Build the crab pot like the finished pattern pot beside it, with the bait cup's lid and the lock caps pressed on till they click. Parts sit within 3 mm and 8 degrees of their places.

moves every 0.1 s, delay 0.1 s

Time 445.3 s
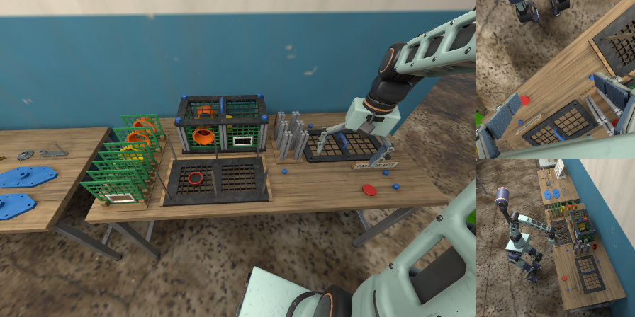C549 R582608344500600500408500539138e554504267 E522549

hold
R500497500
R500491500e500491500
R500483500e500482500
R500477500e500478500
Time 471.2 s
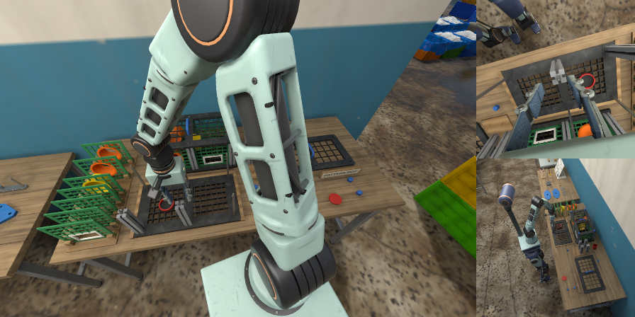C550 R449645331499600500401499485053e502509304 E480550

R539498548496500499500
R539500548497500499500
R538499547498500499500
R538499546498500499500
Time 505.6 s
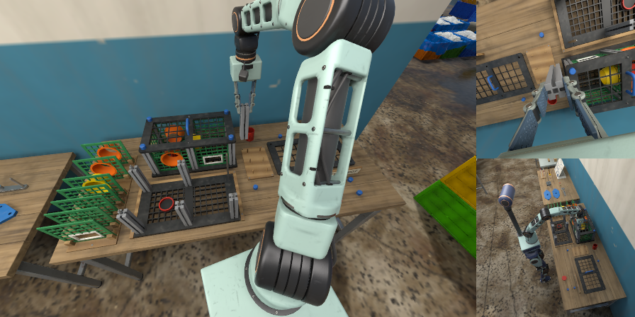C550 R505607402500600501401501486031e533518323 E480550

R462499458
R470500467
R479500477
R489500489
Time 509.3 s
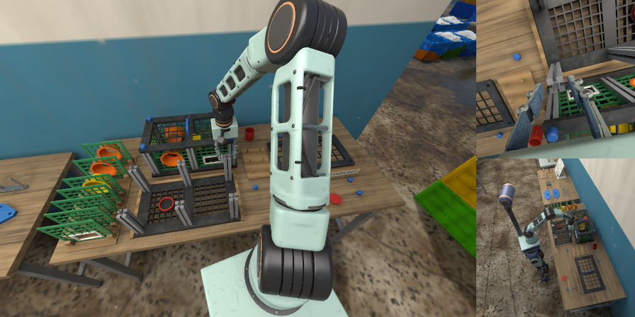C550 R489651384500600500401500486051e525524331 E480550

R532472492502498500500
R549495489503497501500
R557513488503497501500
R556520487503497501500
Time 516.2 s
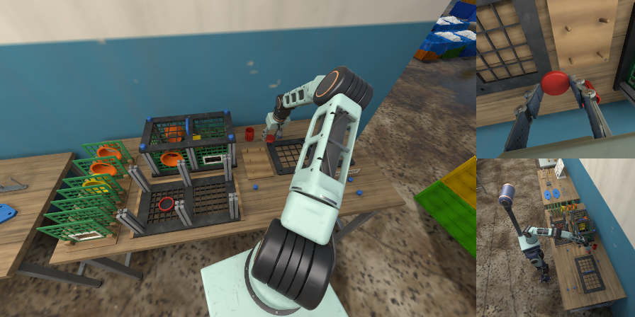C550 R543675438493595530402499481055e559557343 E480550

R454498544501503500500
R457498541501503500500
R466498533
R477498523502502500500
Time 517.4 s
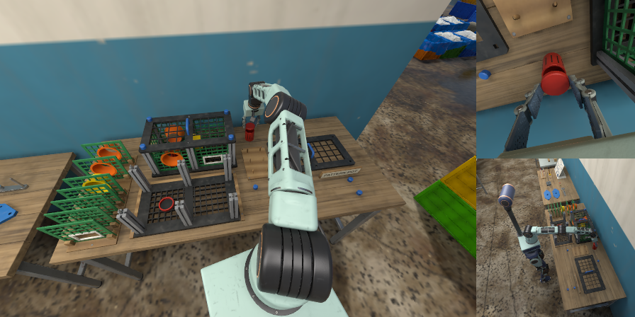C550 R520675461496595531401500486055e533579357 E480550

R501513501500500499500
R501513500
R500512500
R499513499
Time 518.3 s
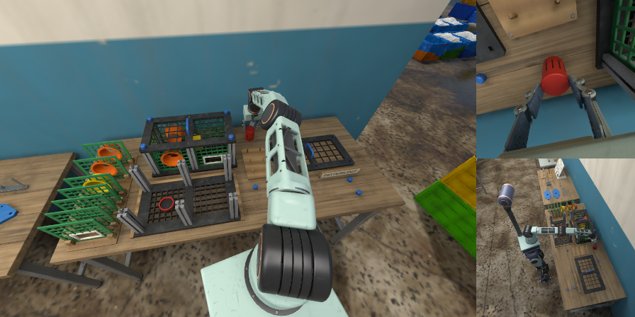C550 R521681462496595532401501486055e532585359 E480550

R499488499
R498464498e507474497
R498443496e508460494
R495437493e506454491
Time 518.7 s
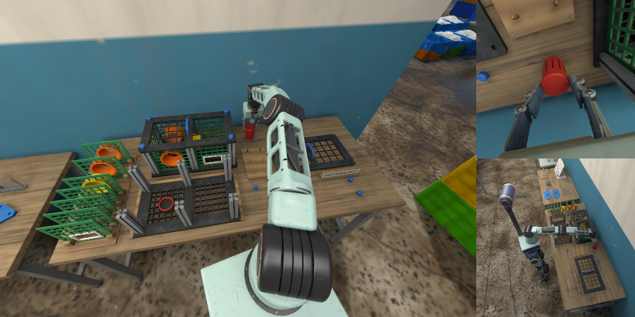C550 R520674460497595531401501486055e533579356 E480550

R491440490499501501500e502455489
R487442485e500453486
R483443480500501500500e498451482
R478449474499502500500e496453479
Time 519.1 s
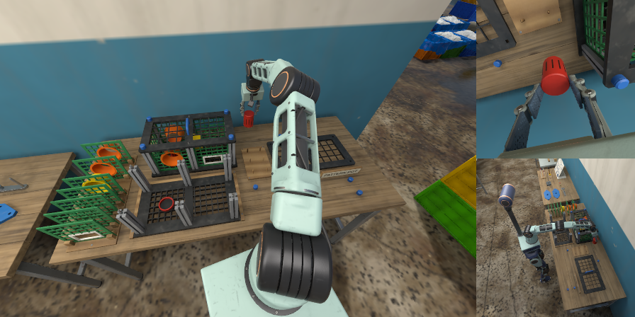C550 R516647456496595531401500487055e535558351 E480550

R472455469499502500500e493456477
R467461464499502500500
R464468459499502500500
R463476457499503500500
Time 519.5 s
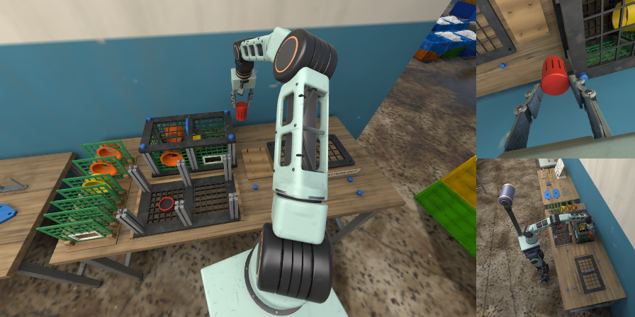C550 R504627443498595531400501490055e532537341 E480550

R461483456499503501500
R459490455499503501500
R458495453499503500500
R459499453499503500500
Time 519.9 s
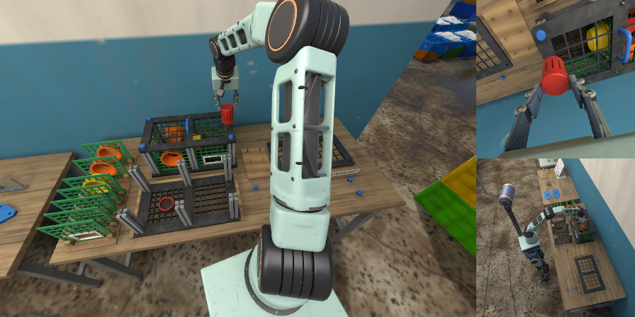C550 R487619424498595531400500495055e524522328 E480550

R459501454500503500500e484485479
R460502454500503500500e484487481
R460503454499503500500
R458503453499503501500
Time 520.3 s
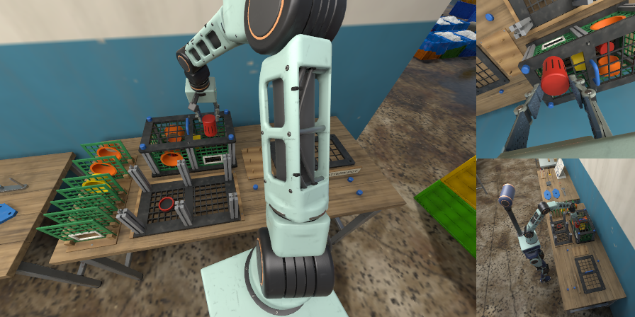C550 R469619404500595532400501499055e515514318 E480550

R458503453499503501500
R460503454499503500500
R460505454500503500500
R460510455500502500500
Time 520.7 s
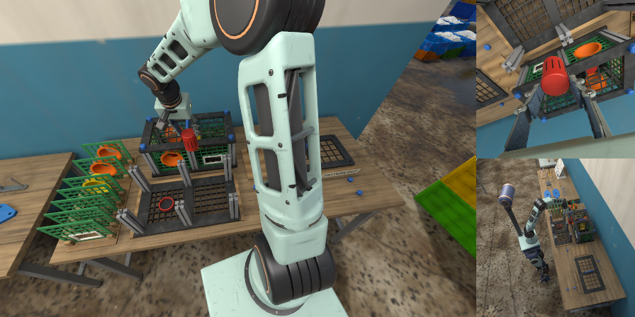C550 R450620383502595531400500504055e506511311 E480550

R461515455499502501500
R464524458499503501500
R465531461e472513504
R470537467500502500500e471516507
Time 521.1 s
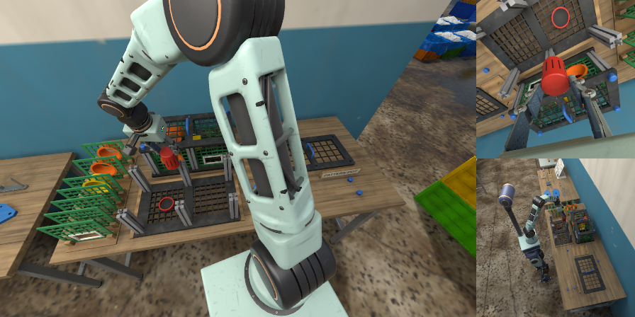C550 R433627364502595531400500509055e495512308 E480550

R476542473
R482546479500501501500
R487548484500501501500
R491550489
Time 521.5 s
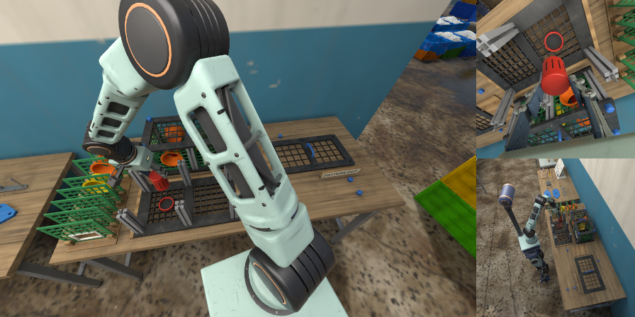C550 R422646352504595531401500511055e481520311 E480550

R494549493
R497541496
R499528498e487517506
R500514499e495509506
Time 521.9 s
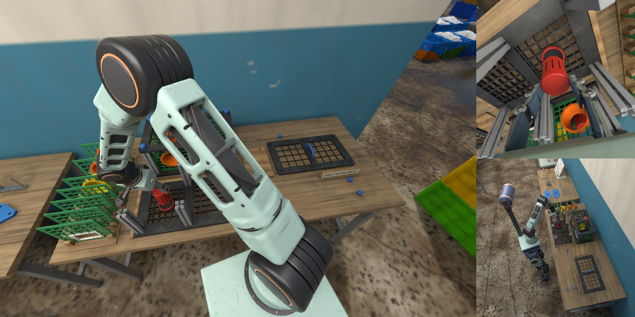C550 R419667348504595531401500512055e469531313 E480550

Re498503502
hold
hold
hold
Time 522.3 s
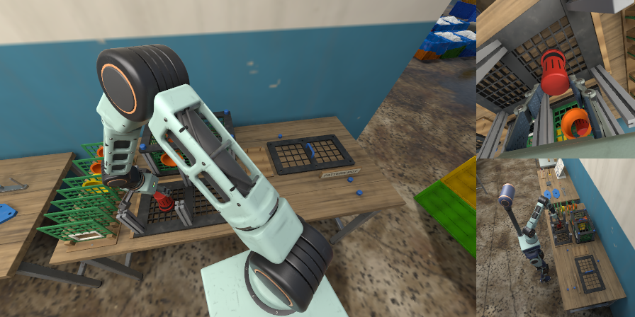C550 R418670348503595531401499512055e468534314 E480550

R500506499499501500500
R499511499
R499512499
R499509499
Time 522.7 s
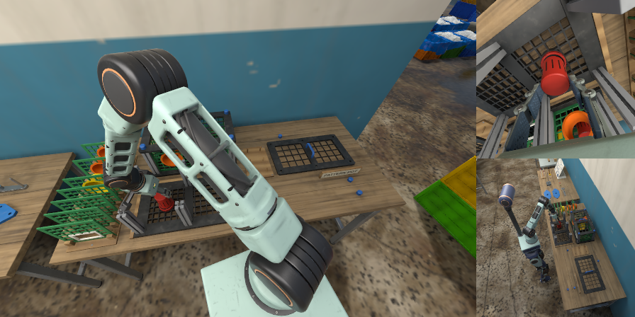C550 R418674348504595530401500512055e467535315 E480550

R500508500
R500508500
R500505500
hold
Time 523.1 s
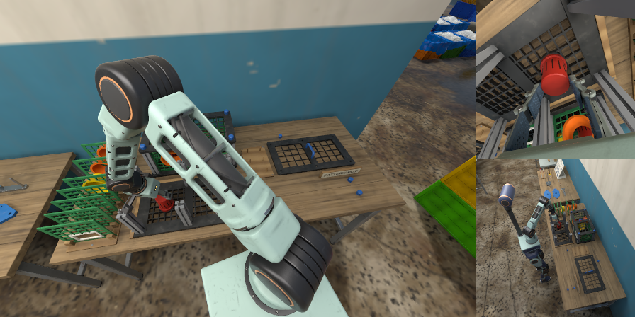C550 R418677348504595530401500512055e464538315 E480550

hold
R500500500
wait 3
R500500500500500500517
hold
hold
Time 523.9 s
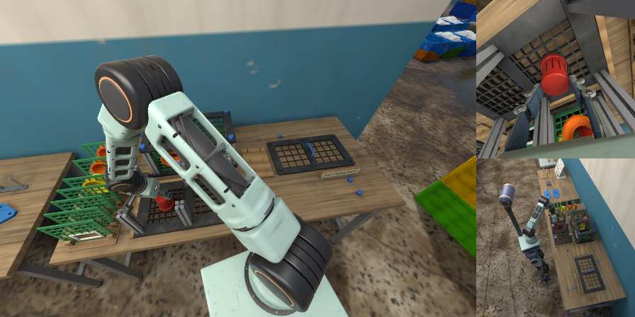C550 R418677348503595530401500512058e464538315 E480550

hold
R500495500
R500482500
R501466500500499500500
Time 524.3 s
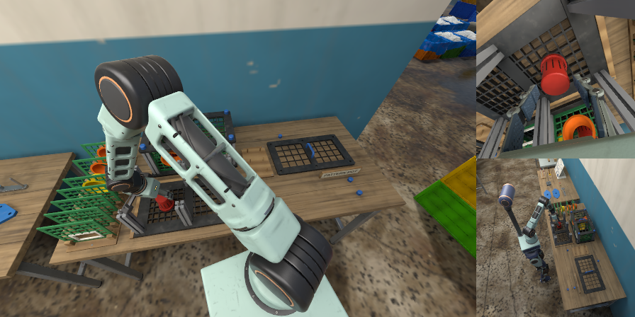C550 R418676348503595530401500512073e465537315 E480550

R505451499499496500500
R511443496498489499460
R521444492496479499460
R531453488495470499460e561463494
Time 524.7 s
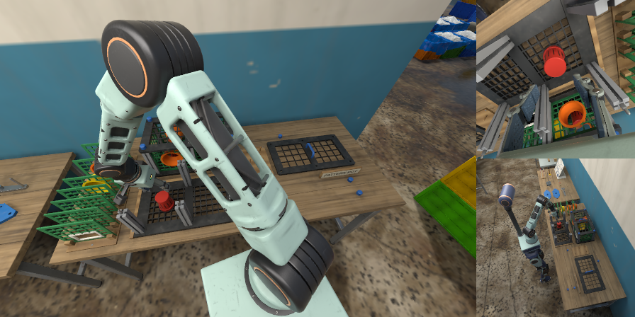C550 R420656347501596529400500504071e477524312 E480550

R538470486494463498469
R540484484494459497500
R541495484494458496500
R541500484494459495500e544496509
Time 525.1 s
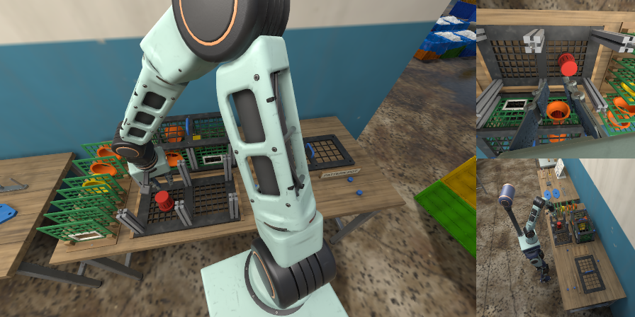C550 R435641341490597520412500453031e502511308 E480550

R541501484494459495500e543500511
R542501483495458494500e541501509
R542501483497458494500e537502506
R541501484498459494500e534503504
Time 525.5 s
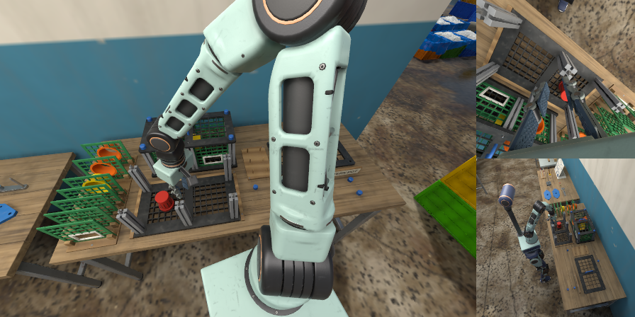C550 R454641333489599506457501410031e520509310 E480550

R541501485499460493500
R537501486499463493500
R528500489500472495500
R518500493500482497500
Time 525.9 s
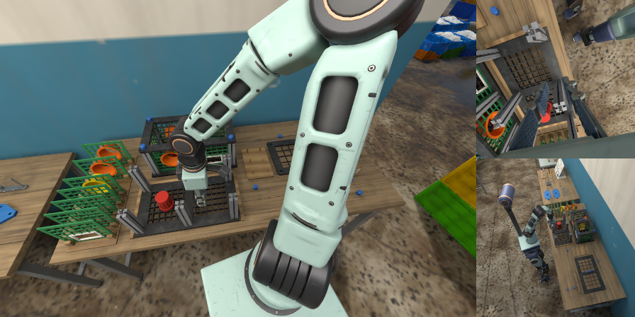C550 R471641326497600500515501401031e533510310 E480550

R508500497500492498500
hold
hold
R500500500500500500500
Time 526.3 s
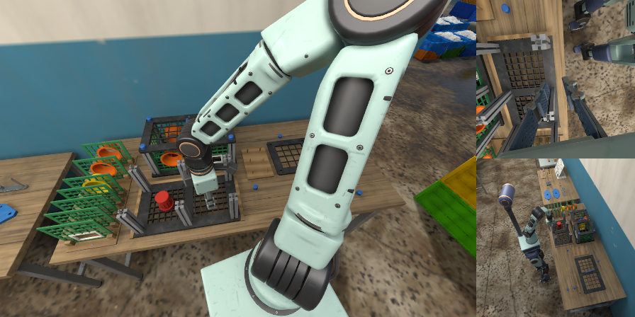C550 R476641324500600500532500405031e537510308 E480550

hold
hold
hold
B500502500
B500504499
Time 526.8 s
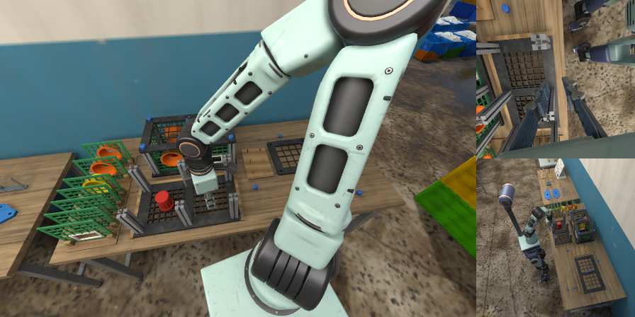C550 R476641324500600500532500405031e537510308 E480550

B501507499
B501509498
B501512498
B501514497
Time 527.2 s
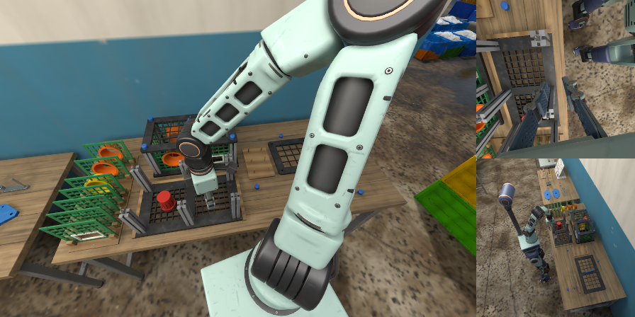C550 R476641324500600500532500405031e536510308 E480550

B502517497
B502519497
B502521496
B502523496
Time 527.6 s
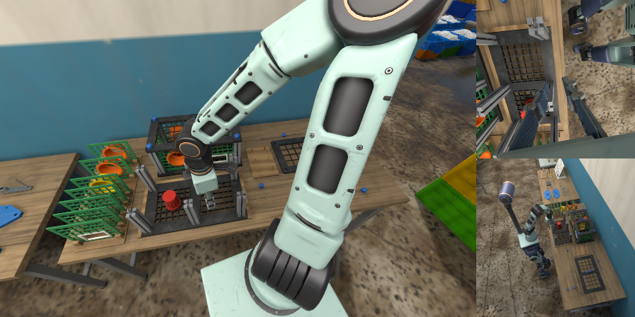C550 R476641324500600500532500405031e536510308 E480550

B503525496
B503527495
B503529494
B503530494
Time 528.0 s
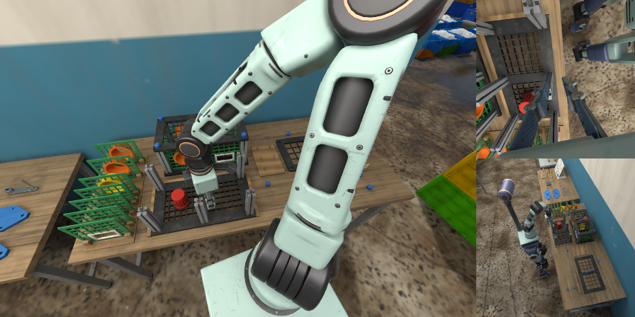C550 R476641324500600500532500405031e537510308 E480550

B503531495
B503534494
B503535494
B504536493
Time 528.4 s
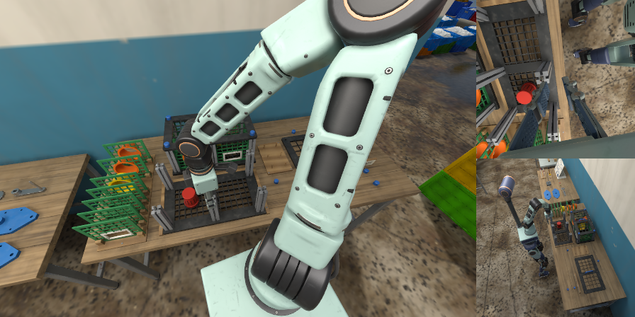C550 R476641324500600500532500405031e536510308 E480550

B504537493
B504538493
B504538493
B504539493
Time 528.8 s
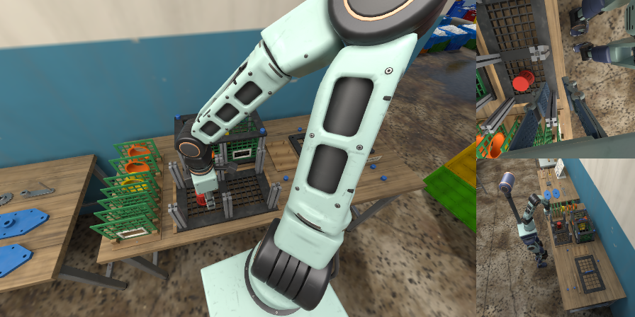C550 R476641324500600500532500405031e537510308 E480550

B504540493
B504539493
B504539493
B504539493
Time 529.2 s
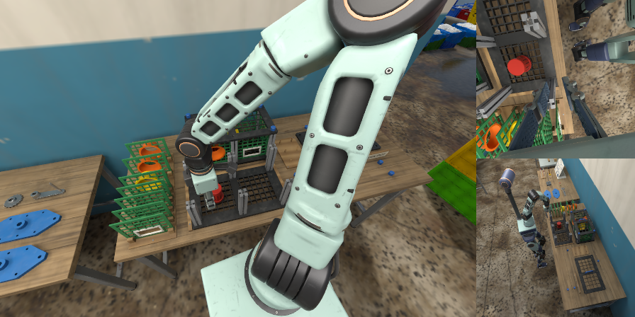C550 R476641324500600500532500405031e537510308 E480550

B504539493
B504539493
B503538493
B503537493
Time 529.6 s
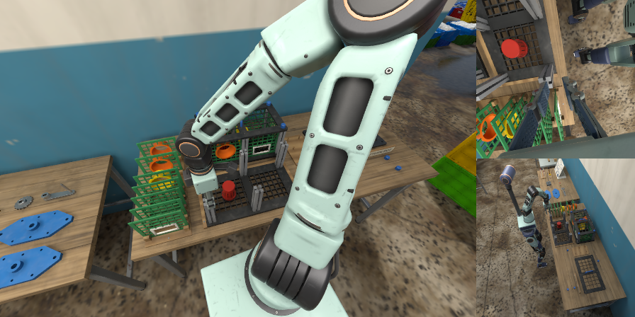C550 R476641324500600500532500405031e537510308 E480550

B504536493
B504536494
B504535494
B503533494
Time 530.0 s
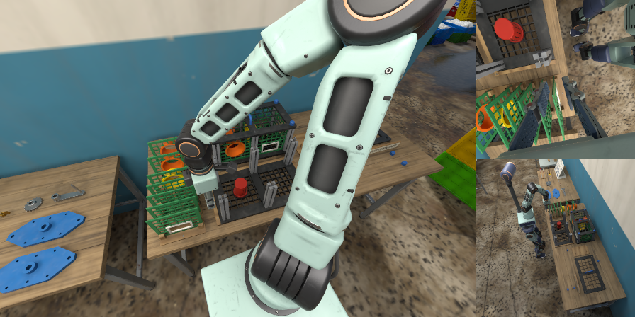C550 R476641324500600500532500405031e536510308 E480550

B503532494
B503530495
B503529495
B503527495
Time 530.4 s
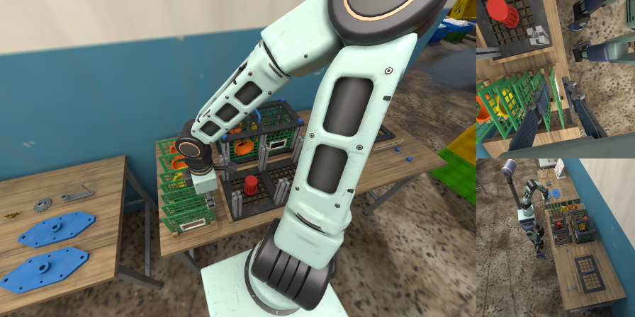C550 R476641324500600500532500405031e536510308 E480550

B502525495
B502522496
B502520496
B502519497
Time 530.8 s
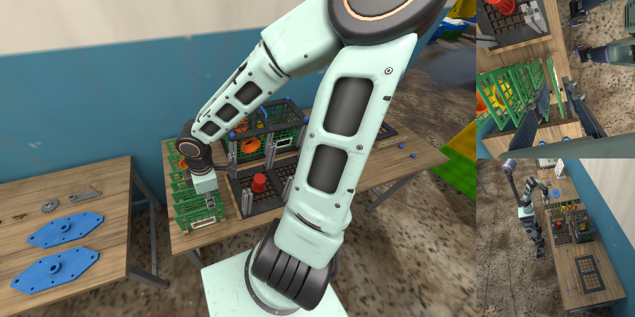C550 R476641324500600500532500405031e537510308 E480550

B502517497
B501514497
B501511498
B501509499
